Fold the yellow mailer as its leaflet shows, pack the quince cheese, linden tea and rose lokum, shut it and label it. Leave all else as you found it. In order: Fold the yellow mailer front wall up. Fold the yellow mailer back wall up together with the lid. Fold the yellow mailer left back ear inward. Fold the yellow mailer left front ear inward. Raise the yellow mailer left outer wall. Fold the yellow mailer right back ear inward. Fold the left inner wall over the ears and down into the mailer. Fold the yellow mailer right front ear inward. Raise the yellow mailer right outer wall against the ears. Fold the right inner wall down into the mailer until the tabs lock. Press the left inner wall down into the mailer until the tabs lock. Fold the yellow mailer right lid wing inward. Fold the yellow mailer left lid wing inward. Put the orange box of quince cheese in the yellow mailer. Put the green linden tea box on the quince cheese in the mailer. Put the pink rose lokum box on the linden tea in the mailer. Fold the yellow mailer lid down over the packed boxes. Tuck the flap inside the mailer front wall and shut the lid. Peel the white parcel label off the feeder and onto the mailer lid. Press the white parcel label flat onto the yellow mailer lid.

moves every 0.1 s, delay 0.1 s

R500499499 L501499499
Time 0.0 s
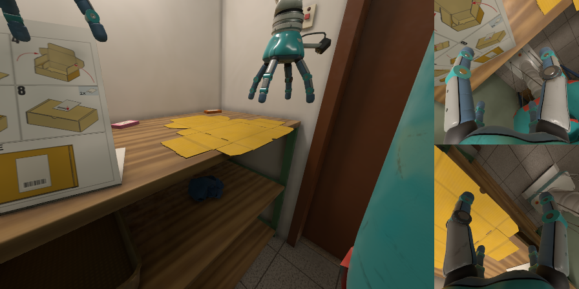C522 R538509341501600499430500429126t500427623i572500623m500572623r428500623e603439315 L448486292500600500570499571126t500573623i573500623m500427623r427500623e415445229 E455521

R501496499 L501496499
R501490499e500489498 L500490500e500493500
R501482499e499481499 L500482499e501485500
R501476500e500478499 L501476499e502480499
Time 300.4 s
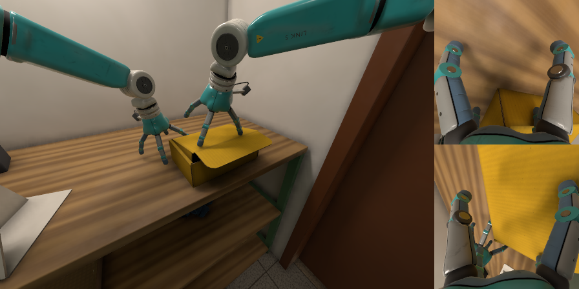C531 R495544349478591536474530408126t500424622i592500611m500592611r424500622e570482295 L455568357514598517475487596126t500585616i584500616m500415616r414500616e417485290 E498529

R506507490488498492500 Lr500500499
R507508488486497491500i499500500 Lr500500499
R508508487486496491500 Lr499500500
R509508485488497493500 Lr500500501
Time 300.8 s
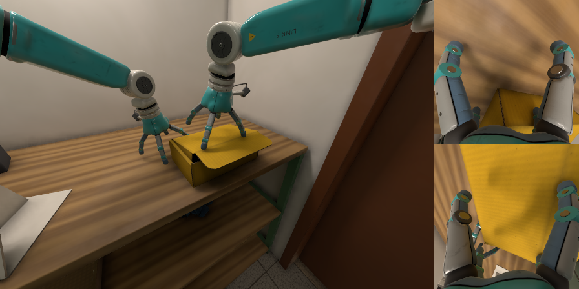C531 R498547345487597521479518404126t500424622i591500611m500592611r424500622e565482295 L455568357514598517475487596126t500585616i584500616m500415616r415500615e417485290 E498529

R510509484492498495500
R513510483498499499500
R513510483504500502500
R510510487508500505500
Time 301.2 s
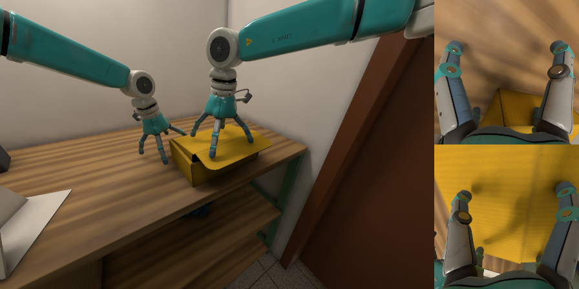C531 R503551338493599509483508402126t500424622i590500612m500592611r424500622e566484295 L455568357514598517475487596126t500585616i584500616m500415616r415500616e417485290 E498529

R504510493510500507500e526502498
R502509497510500508500
R502508497510500508500
R502507497510501507500 L500499499
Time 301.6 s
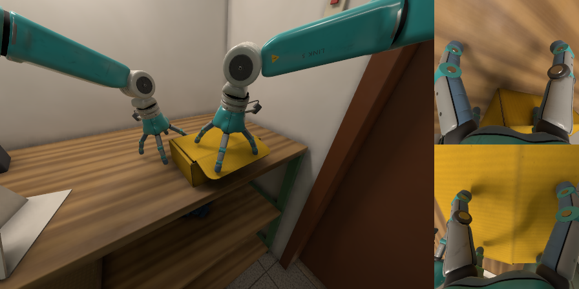C531 R505556335484596523482520404126t500424622i590500612m500592611r424500622e577485294 L455568357514598517475487596126t500585616i584500616m500415616r415500616e417485290 E498529

R502506496509501507500 Lr501500499
R502505496508500507500
R503506496508500506500
R503505497508500506500 Lr499500500
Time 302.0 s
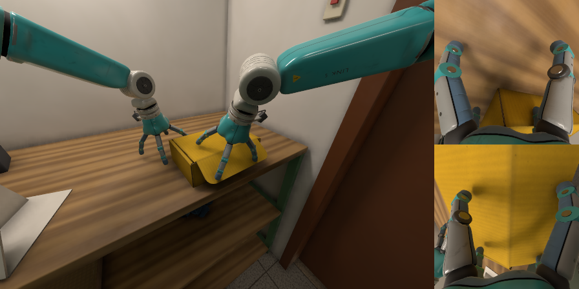C531 R506559334475590535479531407126t500424622i591500611m500592611r424500622e584488293 L455568357514598517475487596126t500585616i584500616m500415616r416500616e417485290 E498529

R503505497508500506500
R502505498507500506500
R501505499506500506500 Lr499500500
R501504500506500505500
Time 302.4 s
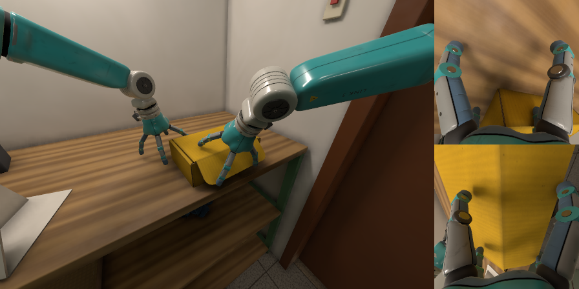C531 R506560333468583545477539411126t500424622i591500611m500592611r424500622e590492291 L455568357514598517475487596126t500585616i584500616m500415616r416500616e417485290 E498529

R500503501506500505500
R499501502506500504500m500498501
R500500502506500504500
R500500502506500504500
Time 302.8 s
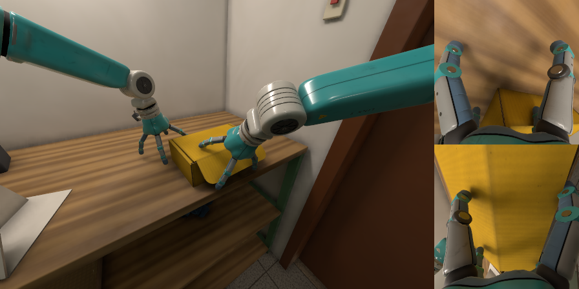C531 R506562333463578551474545414126t500424622i591500611m500593610r424500622e593497288 L455568357514598517474487596126t500585616i584500616m500415616r416500617e417485290 E498529

R500500502505500504500m500500501
R500500501504500502500m500501500 Lr498500498
Lr497500498
hold
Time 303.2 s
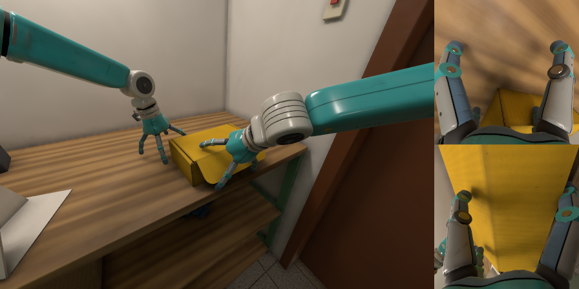C531 R506563333459572556473549417126t500424622i591500611m500594610r424500622e595501286 L455568357514598517474487596126t500585616i584500616m500415616r417500616e417485290 E498529

R499498502
Lr497500498
R497496506502500501500e497498502
R494493509503500502500
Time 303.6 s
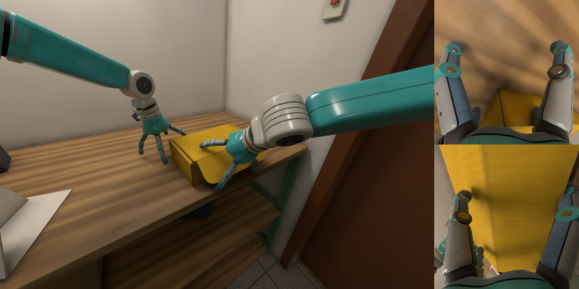C531 R506563333459572556472549417126t500424622i591500611m500594610r424500622e595501286 L455568357514598517474487596126t500585616i584500616m500415616r416500616e417485290 E498529

R492489511502500501500i499500500 Lr496500498
R492487510499500500500
R493486510497500498500m500497503 Lr495500497
R493486509496500497500i501500499
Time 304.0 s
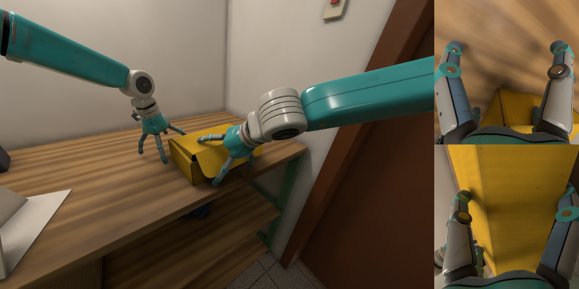C531 R504560336459572556472549417126t500424621i589500612m500595609r424500622e592497289 L454567358514598517473487596126t500585616i584500616m500415616r417500617e417485290 E498529

R493488508495500496500i502500499
R494490507494500495500
R494490507494500495500e484481508 Lr494500496
R494490507494500496500e484482507
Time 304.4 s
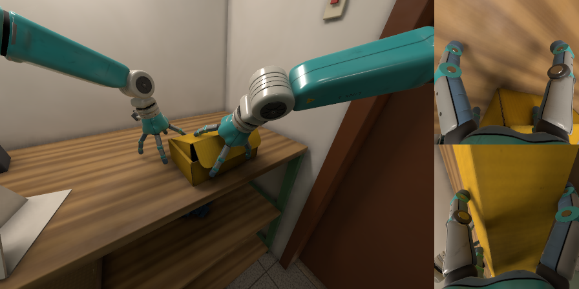C531 R502556339463578551475544414126t500423621i591500611m500595609r424500622e588492291 L454567358514598517473487596126t500585616i584500616m500415616r417500617e417485290 E498529

hold
Lr494500496
Lr494500496
hold
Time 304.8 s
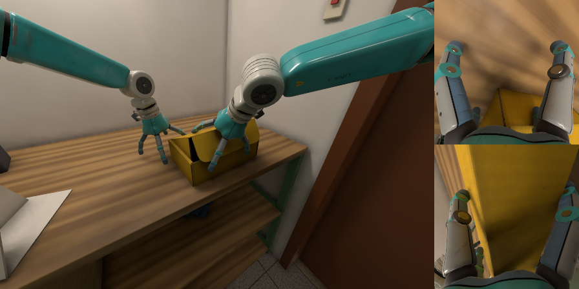C531 R501555340466582547477541412126t500423621i591500611m500594610r424500621e585487293 L454568357514598517473487596126t500585616i584500616m500415616r416500616e417485290 E498529

R498497501499501499500
R497495503497501497500 Lr494500496
R495494505494500496500
R495493506493500496500 Lr493500496
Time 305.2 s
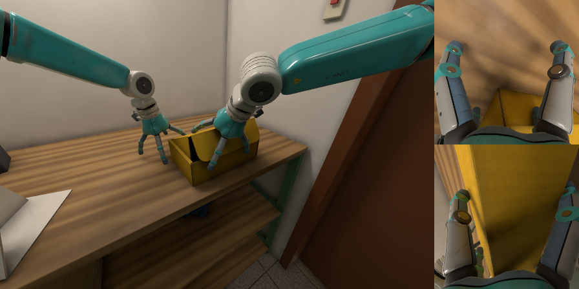C531 R501554341468584544478539411126t500423621i591500611m500594610r424500621e582485294 L454568357514598517473487596126t500585616i584500616m500415616r416500616e417485290 E498529

R495492506493500495500
R494493507493501495500
R493492508493501495500
R493492508492500495500
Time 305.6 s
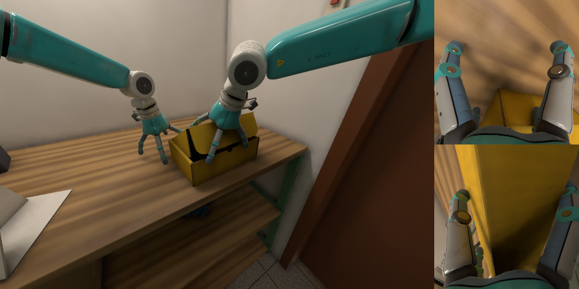C531 R499552344475590535480531407126t500423621i591500611m500594610r424500621e575483295 L454568357514598517474487596126t500585616i584500616m500415616r415500616e417485290 E498529

R493491508492500495500
R492490508494500496500
R492490507496500497500
R494489506500500500500 Lr495500496
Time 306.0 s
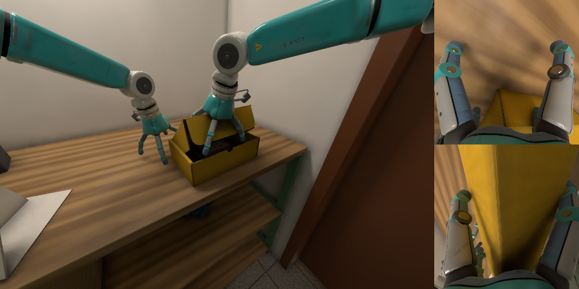C531 R497549347480594527482524405126t500424621i591500611m500594610r424500621e568482295 L454568357514598517474487596126t500585616i584500616m500415616r415500616e417485290 E498529

R495488505504500503500
R496488504507501505500
R496488504507501505500 Lr495500496
R497492502504500503500
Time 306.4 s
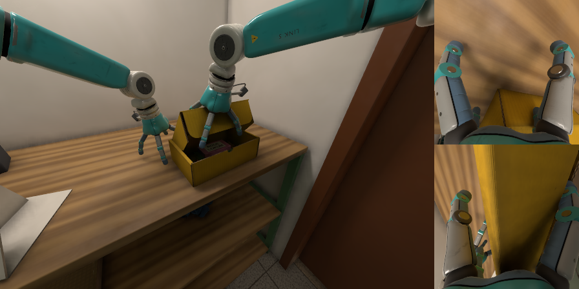C531 R495545349478592531481527406126t500424621i591500611m500594610r424500621e567480295 L454568357514598517474487596126t500585616i584500616m500415616r415500616e417485290 E498529

hold
hold
Rt500490494r505500501
Rt500502501r508500502
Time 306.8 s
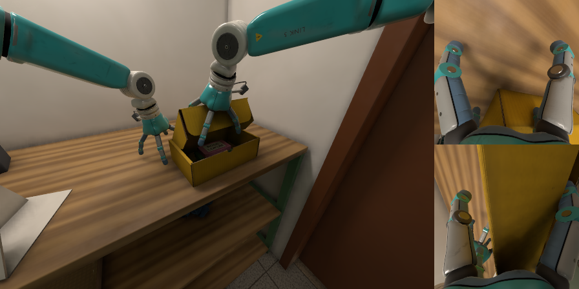C531 R495544350475591534480530407126t500423621i591500611m500594610r425500622e569480295 L454568357514598517474487596126t500585616i584500616m500415616r415500615e417485290 E498529

Rt500501500r514500504 Lr495500497
Rt500517508r514500504
Rt500522508r514500503
Rt500522507r514500502
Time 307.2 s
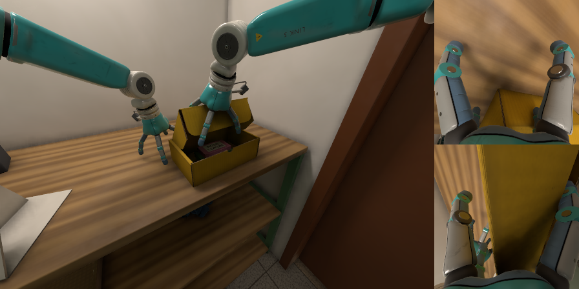C531 R495544350475591534480530407126t500433626i591500611m500594610r440500626e569480295 L454568357514598517474487596126t500585616i584500616m500415616r415500615e417485290 E498529

Rt500523505r514500501 Lr496500497
Rt500523503r514500501
Rt500522501r514500500
Rt500519500r514500499 Lr496500498
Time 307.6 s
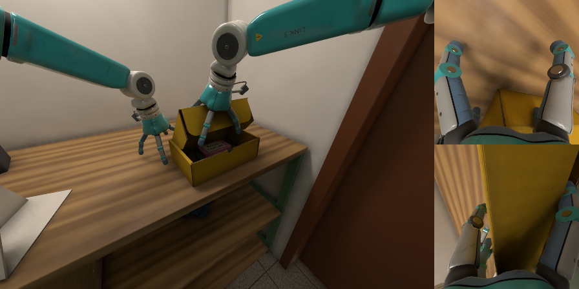C531 R495544350475591534480530407125t500455631i591500611m500594610r454500627e569480295 L455568357514598517474487596126t500585616i584500616m500415616r415500615e417485290 E498529

Rt500523498r514500498 Lr496500498
hold
Lr498500499
Lr499500500
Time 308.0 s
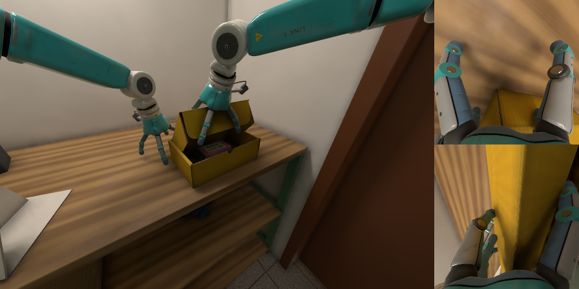C531 R494543350475590535480530407112t500468631i591500611m500594610r468500625e569479295 L455568357514598517475487596126t500585616i584500616m500415616r412500614e417485290 E498529

Lr503500502
hold
Lr504500502
R499499498499500499500
R499500498498500499500
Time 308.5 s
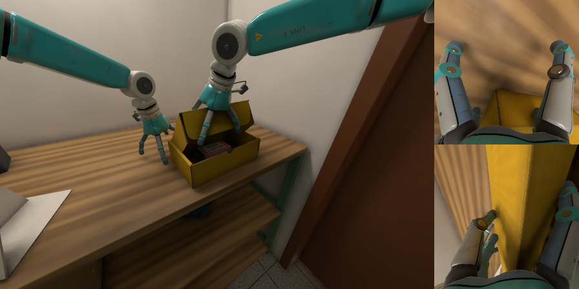C531 R494543350475590535480530407111t500469631i591500611m500594610r469500625e569479295 L455568357514598517475487596126t500585616i584500616m500415616r414500615e417485290 E498529

R499500498497500498500
R499501498496500498500
R499501498496500498500
R499501498497500498500
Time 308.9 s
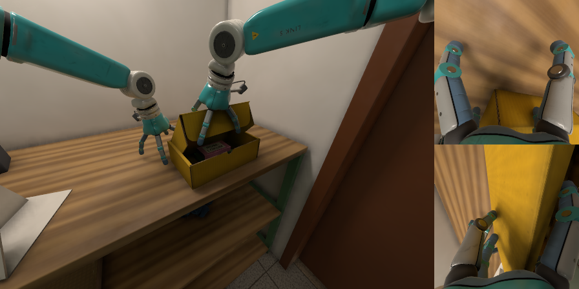C531 R494544350478592532480527406109t500471630i591500611m500594610r469500625e566480295 L455568357514598517475487596126t500585616i584500616m500415616r415500616e417485290 E498529

R499501498497500498500t500503498r509500499
R499501498497500498500t500501498
R499501498497501498500t500500498r509500499
R499501498497501498500t500505498r509500499
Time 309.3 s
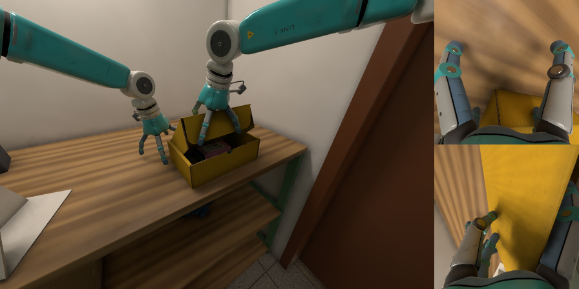C531 R494544350480594528480525405110t500470629i592500611m500593611r473500625e564480295 L455568357514598517475487596126t500585616i584500616m500415616r416500616e417485290 E498529

R499502498496500498500t500511497
R499503498496500498500t500517495
R500504497496500497500
R500505496496500496500
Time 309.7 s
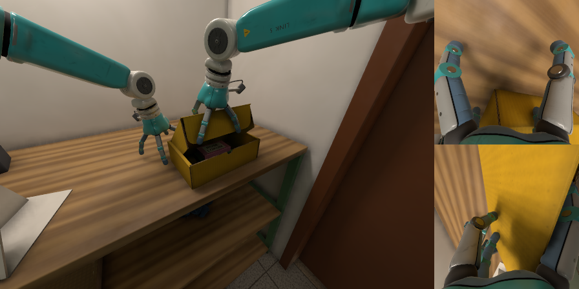C531 R494544350481595526480522405108t500472628i592500611m500593611r474500626e563480295 L455568357514598517475487596126t500585616i584500616m500415616r416500616e417485290 E498529

R501506495495501496500t500519493
R502507494t500522492
R502507494495500496500
R503508494494500496500
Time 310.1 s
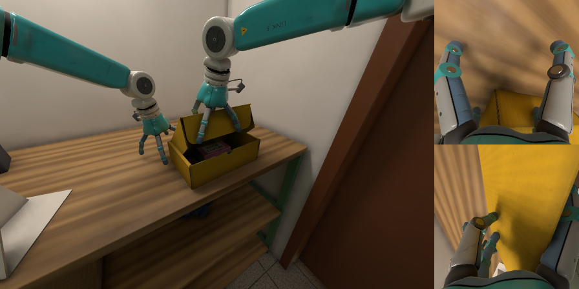C531 R494544350483595525480521404107t500473628i592500611m500594610r474500626e562479295 L455568357514598517475487596126t500585616i584500616m500415616r416500616e417485290 E498529

R503508493494501496500
hold
hold
R502507495496500498500
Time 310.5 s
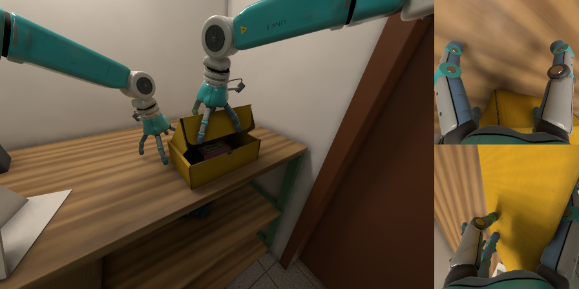C531 R494544349484596524481521404107t500473628i592500611m500594610r473500626e561479295 L455568357514598517475487596126t500585616i584500616m500415616r416500616e417485290 E498529

R502506494497500499500
R502505494498501499500
R502504494498501499500t500513495
R502502495499500499500t500516494
